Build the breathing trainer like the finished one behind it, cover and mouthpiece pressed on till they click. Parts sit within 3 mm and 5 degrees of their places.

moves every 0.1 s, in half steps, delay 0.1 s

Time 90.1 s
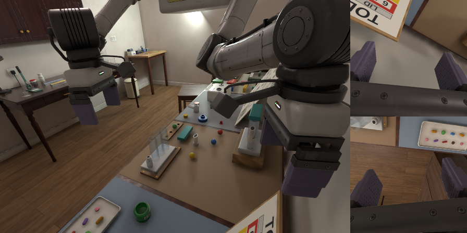C529 R454544341502600498482498402094e421508417 L539550298497600498516502599094e530523377

hold
R500496500 L500494500
R500482500e500482500 L500482500e500482500
R500464500e500464500 L500466500e500464500
R498452499e500454500 L498452499e500454500
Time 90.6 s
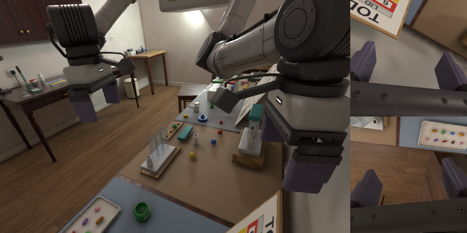C529 R454540341502600498482498402094e421504417 L539546298497600498516502599094e530519377

R500448500e498454499 L500448500e498454499
R500452500e498456499 L500452500e498456499
R500456500e500458500 L500458500e500458500
R500460500e500458500 L500460500e500458500
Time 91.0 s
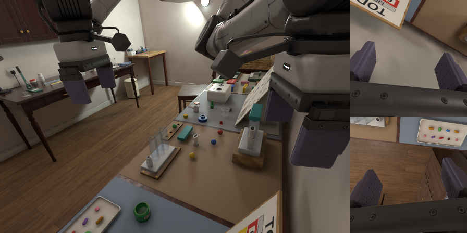C529 R454530341501600498482498402094e421495417 L539536298497600498516502599094e530510377

R500466500e502460501 L500466500e502460501
R500480500e503470503 L500480500e503470503
hold
hold
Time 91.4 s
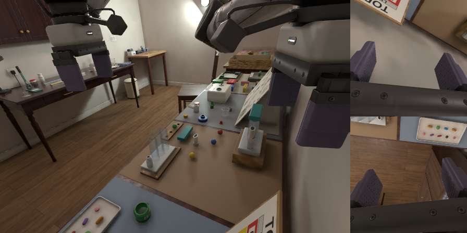C529 R454525341501600498482498402094e421488417 L539531298497600498516502599094e530504377

R500500500
hold
hold
Le520512498
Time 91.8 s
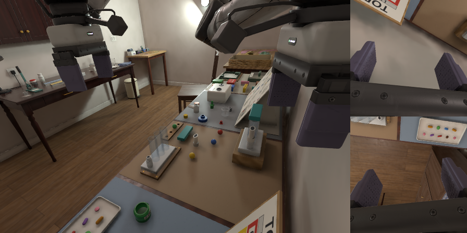C529 R454525341502600498482498402094e421489417 L539531298497600498516502599094e530504377

L501498498e552528497
Le575536495
Le582532493
L499502502e583526488
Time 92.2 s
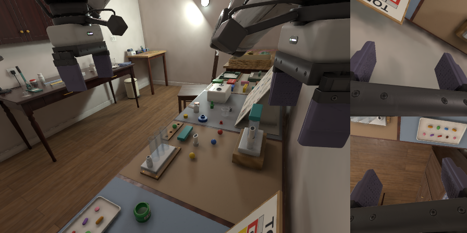C529 R454525341502600498482498402094e421489417 L540531297497600498516502599094e544510376

Le585520485
Le585514482
Le585508480
Le586502475
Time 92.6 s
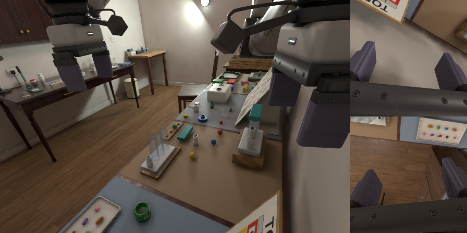C529 R454525341502600498482498402094e421489417 L539531298497600498516502599094e562513372

Le586494472
Le582486470
Le581480469
Le579474464
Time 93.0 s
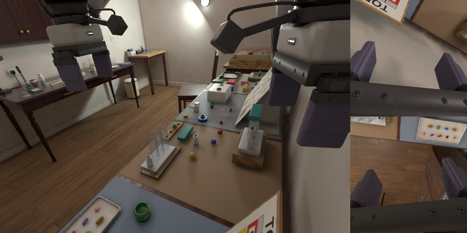C529 R454525341502600498482498402094e421488417 L539531298497600498516502599094e579511366

R500500503 L500500503e574472468
R507500495 L503498497
R503500497
hold
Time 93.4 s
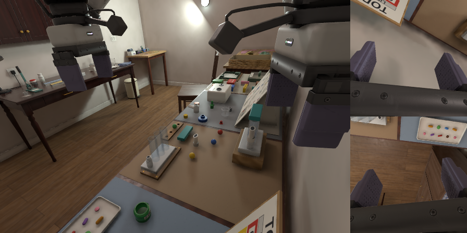C529 R454525341501600498482498402094e421489417 L539531298497600498516502599094e580511365

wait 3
L500502503
L500510513500502500500
L498522527502504501500
L495532540500506503500
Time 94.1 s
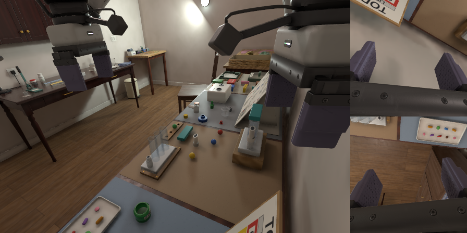C529 R454525341502600498482498402094e421489417 L539533300497600499517502599094e581512368

L493538552499506504500e520522545
L493544565501508506500e525524555
L496550577502508507500e527526567
L494552591502508507500e527526580
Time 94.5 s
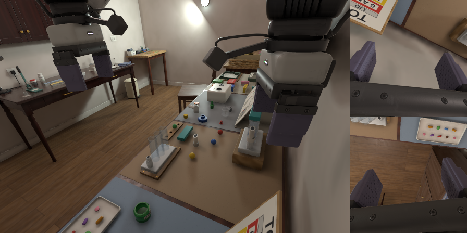C529 R454525341502600498482498402094e421489417 L538541312493600499522502598094e586517380

L495550603504510508500e532524589
L496546611504510511500e536520595
L497540620504508514500e539514603
L499534626504508514500e540508609
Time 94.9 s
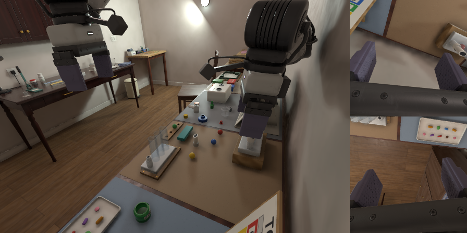C529 R454525341502600498482498402094e421488417 L537552334486599502528502596094e593522400

L499524629506508515500e540500609
L499514629506506515500e540492609
L500504625507504516500e539484606
L501496621507502516500e538476602
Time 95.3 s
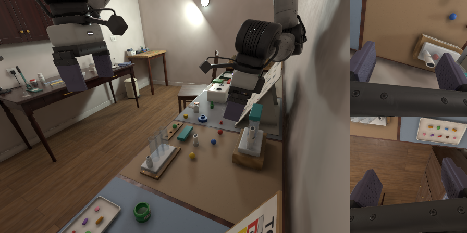C529 R454525341502600498482498402094e421489417 L537556362475597506533502594094e602520424

L502486613507502516500
L503480606508502515500
L503476593507500514500
L501474579505498512500
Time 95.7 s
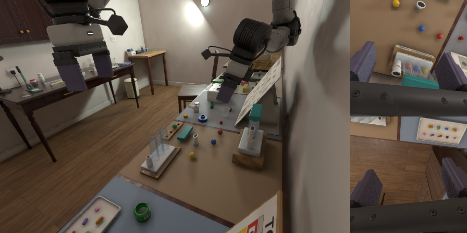C529 R454525341502600498482498402094e421488417 L537553386465593512534501594094e609513443

L502474567505498512500
L502476554505498509500
L502478541505498507500
L501484530503498505500
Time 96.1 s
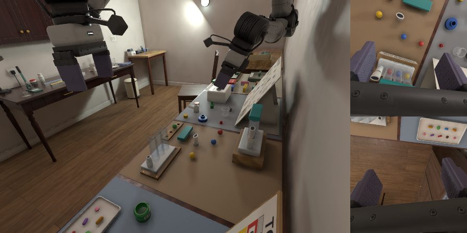C529 R454525341502600498482498402094e421488417 L538547399457589514532500595094e613507454

L500492516
L499496507
hold
L500500500
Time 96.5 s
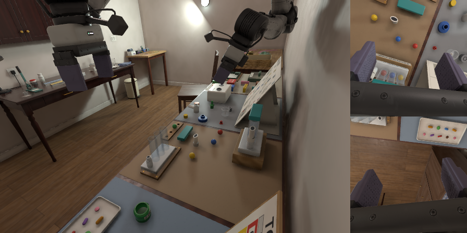C529 R454525341501600498482498402094e421488417 L538545403455588515531500595094e613505457

hold
hold
R504502511498502499500
R509506526498504496500
R516514555495508493500
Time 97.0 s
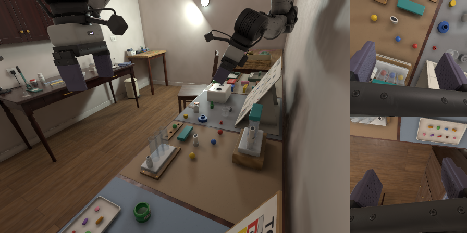C529 R455525344503600497481498402094e420490419 L538546402455588515531500595094e613505457

R524520580493512489500
R530524595493514489500
R532524599495514488500e483538592
R532524599493516486500e483532595
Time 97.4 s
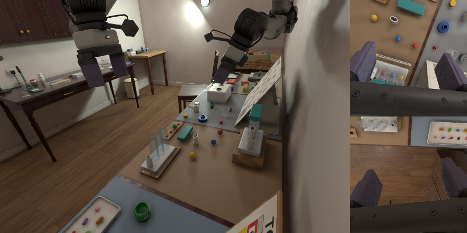C529 R460529360509599492472495404094e417499437 L538546403455588515531500595094e613505457

R532522599493516486500
R532522599494514485500
R532524599494514485500
R532524599496514486500
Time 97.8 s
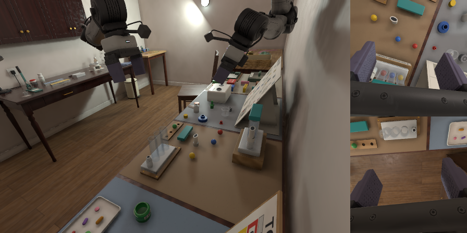C529 R467534381518597485461493408094e416504459 L538545402456588515531500595094e613505457

R532524599496514486500e497504604
R530522598494514485500e497494607
R530522598494514485500e510496615
R532522599497514485500e539502631
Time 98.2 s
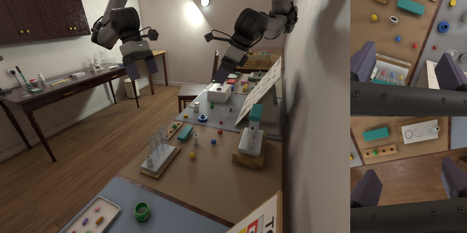C529 R474539403526594479451494413094e416504483 L538545403455588515531500595094e613505457

R535524599497514485500e552498637
R533524598497514485500e553484636
R528522594496514486500e550472628
R522516570498510490500e543472598
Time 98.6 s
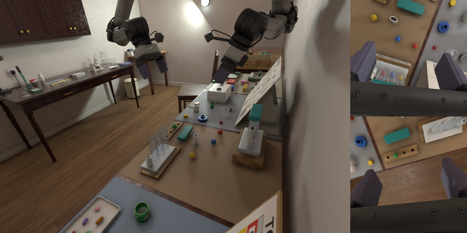C529 R481544423534590473441498419094e427501511 L538546403455588515531500595094e613505457

R514510546498506493500e527480559
R506504518e512490526
R501502506
hold
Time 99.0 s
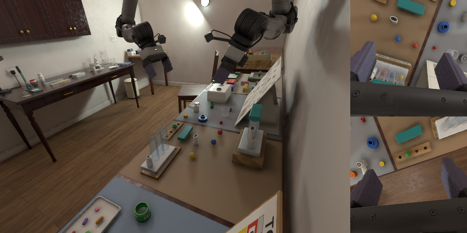C529 R483546432537588470438499421094e431499519 L538546403455588515531500595094e613505457

hold
hold
B501500503
B502500509
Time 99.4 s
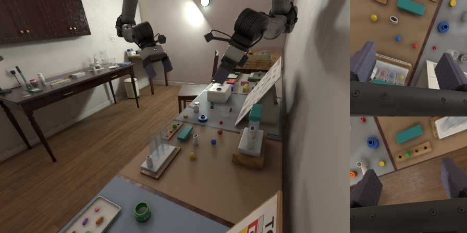C529 R483546432537588471438499421094e431499519 L538546403455588515531500595094e613505457

B504500516
B506500523
B508500530
B509500537
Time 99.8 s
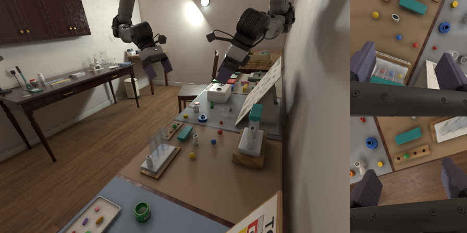C529 R484546427539588473444499417094e426499510 L540546401455588512525500597094e612505460

B511499543
B513498548
B515498554
B517498560
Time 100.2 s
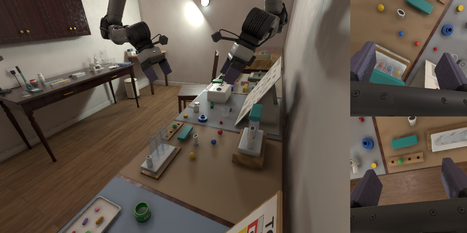C529 R484546416542588479456499410094e415499490 L544546399453588505511500599094e606505467

B519496565
B520494569
B521494573
B523492576
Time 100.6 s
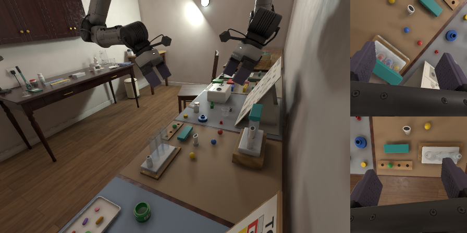C529 R487546401545588488475499403094e404499459 L549546396453588496490500600094e596505475

B524489579
B524488582
B524486584
B523484585
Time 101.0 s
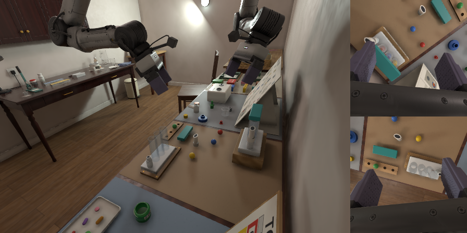C529 R491546383547588499499499400094e397499420 L553545393456588484467500594094e579505482

B523483585
B522481585
B520479585
B519479584
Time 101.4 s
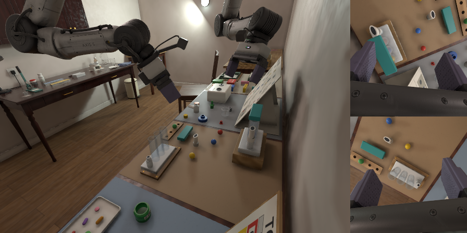C529 R497546367546588511525499403094e396499379 L553545393461588474444500583094e556505485

B517479582
B514478580
B513479578
B511479575
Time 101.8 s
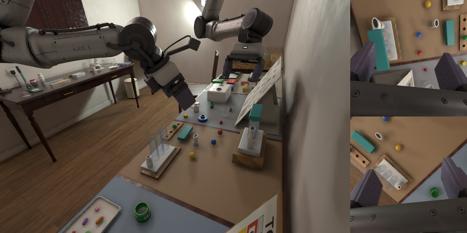C529 R503546356541588522547500412094e403499343 L552546394468588465426500567094e533505484

B508480570
B507482565
B506483561
B504485556
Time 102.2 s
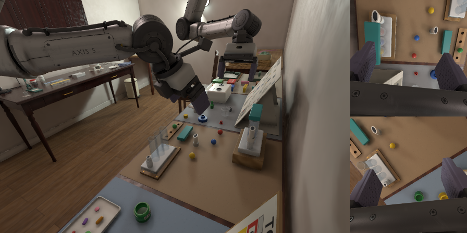C529 R509546349537588530564499423094e413499316 L550545396476588459414500551094e512505481

B503486551
B502488545
B501490538
B501492531
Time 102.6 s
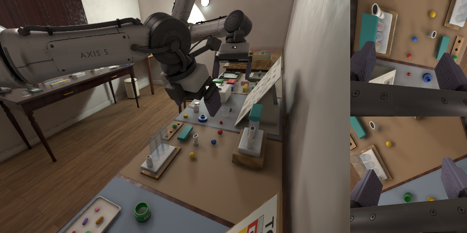C529 R513546345532588535575499433094e422499300 L546546398483588456407500537094e498505477

B501494525
B500496519
B500497512
hold
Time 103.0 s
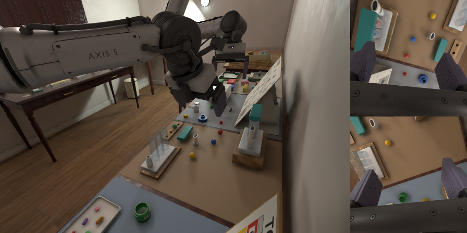C529 R515546345530588536578500437094e427499294 L545546399485588456406500533094e492505475

hold
hold
hold
hold
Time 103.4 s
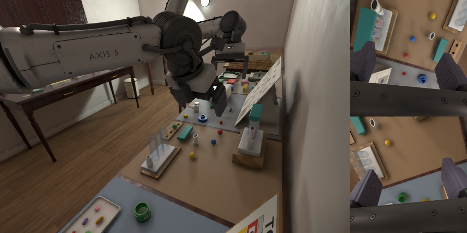C529 R515546345530588536578499437094e427499294 L545546399485588456405500533094e492505475

R498520512500498500460
R497544526499498502460
R494566542499498502460
R495580550499496502460
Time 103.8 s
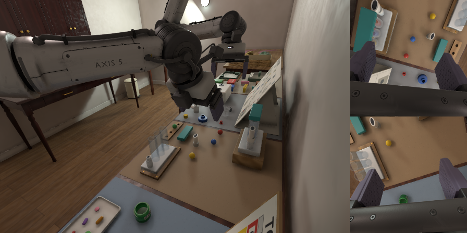C529 R514554350529589536578500438079e427502299 L545546399485588456405500533094e492505475

R492588553499496502467e510528550
R492590556499496502500e514528548
R491590555497496500500e517528551
R492590556497496500500
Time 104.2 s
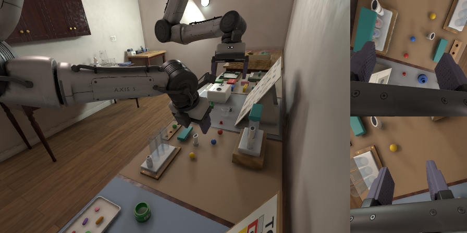C529 R513574361527589536580500441046e430508310 L545546399485588456405500533094e492505475

R492590553499494502500
R492590553499494502500
R493588552499496502500
R492582550499496502500e534524547
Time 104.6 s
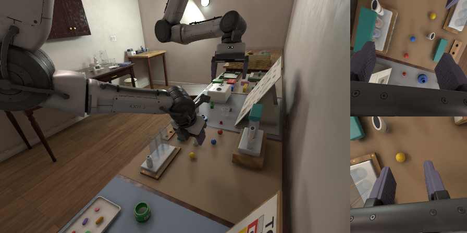C529 R511593373525590536583500444046e436514322 L545546399485588456405500533094e492505475

R495566540e530518536
R497546526499498502500e524512528
R496524515e513506516
Re505502504
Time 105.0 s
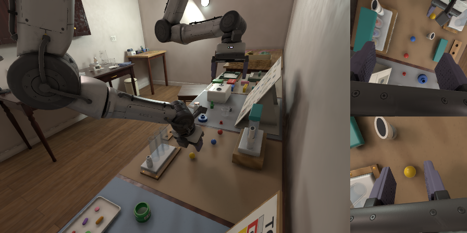C529 R510604380523591536584500445046e441517328 L545546399485588456405500533094e492505475

hold
hold
R500514500
R500532500
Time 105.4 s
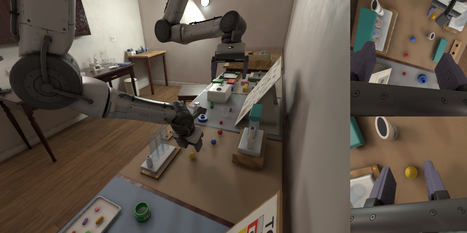C529 R510605380523591536584500445046e442517329 L545546399485588456405500533094e492505475

R503538500
R503536500
R500532500
R499528502
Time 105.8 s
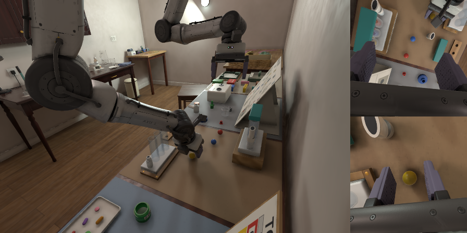C529 R511613380523591536584500445046e446519330 L545546399485588456405500533094e492505475

R498516499
hold
hold
hold
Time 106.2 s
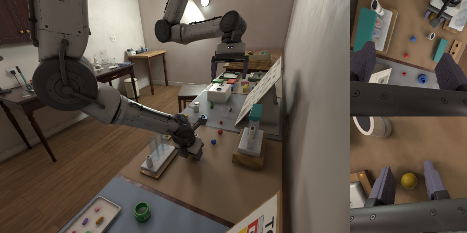C529 R510615380523591536584500445046e447519331 L545546399485588456405500533094e492505475

R502500501499500502474
hold
R500500500
hold
